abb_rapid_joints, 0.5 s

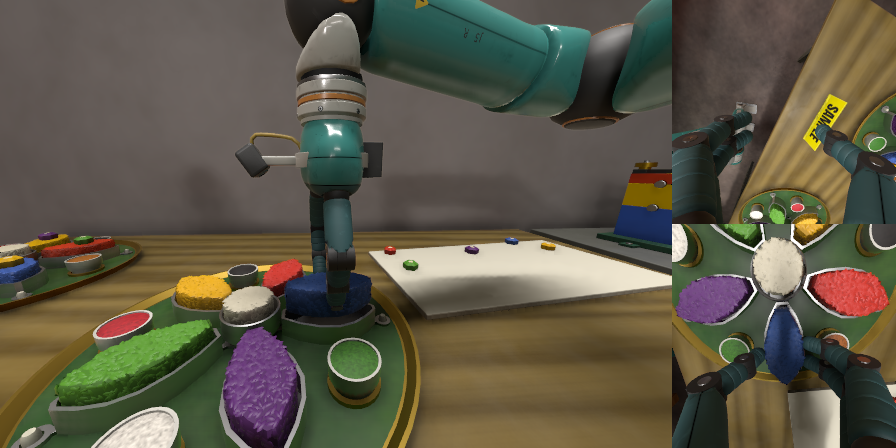R joints 98 52 -63 123 -92 97 -80, 394 -78 64, 0 0 -100, 99 -13 0, 40, tips 0 -29 146, 12 28 146, -12 28 147. L joints 104 131 -76 130 -70 85 33, 304 442 153, 0 1 -100, 99 17 0, 70, tips 0 44 145, 12 -43 146, -12 -43 147. Torso joints 394. Base. Camera 187 -25 171, 94 -26 -23, -26 -96 0
T_ROB_R: MoveAbsJ [98.4,51.7,-62.7,123.0,-92.3,96.6,-80.1], vmax, fine, tool0;
T_ROB_R: g_MoveTo 39.6;
T_ROB_R: Set_thumb [0.0,-28.9,145.7];
T_ROB_R: Set_index [11.5,27.8,146.4];
T_ROB_R: Set_middle [-11.5,27.8,146.7];
T_ROB_L: MoveAbsJ [104.4,131.1,-76.2,130.1,-69.9,85.1,33.3], vmax, fine, tool0;
T_ROB_L: g_MoveTo 69.5;
T_ROB_L: Set_thumb [0.0,43.7,145.5];
T_ROB_L: Set_index [11.5,-42.7,146.5];
T_ROB_L: Set_middle [-11.5,-43.0,146.9];
Set_torso [394.4];
Set_base [0.0,0.0,0.0];

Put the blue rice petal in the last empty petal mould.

T_ROB_R: MoveAbsJ [96.7,51.3,-64.0,123.1,-94.7,95.5,-79.7], vmax, fine, tool0;
T_ROB_R: g_MoveTo 25.0;
T_ROB_R: Set_thumb [0.0,-23.8,144.7];
T_ROB_R: Set_index [11.5,23.4,145.4];
T_ROB_R: Set_middle [-11.5,23.4,145.7];
T_ROB_L: g_MoveTo 69.8;
T_ROB_L: Set_thumb [0.0,43.7,145.4];
T_ROB_L: Set_middle [-11.5,-43.7,146.8];
